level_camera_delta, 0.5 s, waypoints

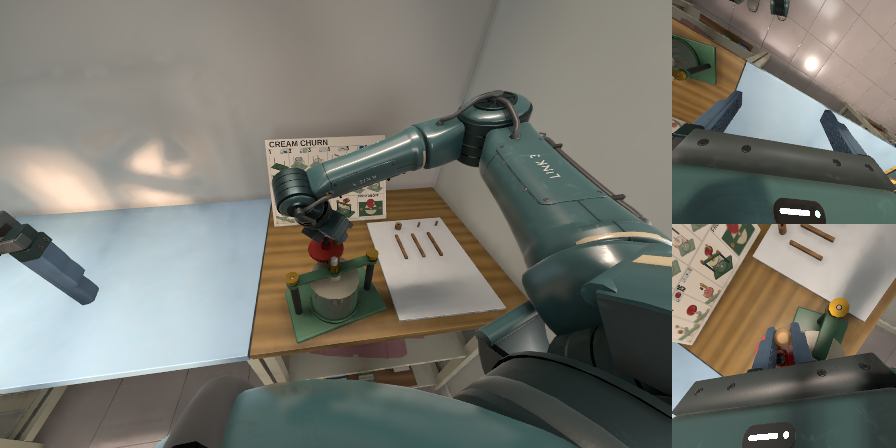R 5 369 388, 34 84 43, 78 1 -63, 20. L -323 209 108, 0 100 0, -91 0 -42, 110. Base. Camera 1411, 0 66 75, 100 0 0

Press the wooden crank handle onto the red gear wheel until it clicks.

R500497500499500500515 L500500500 B500500500
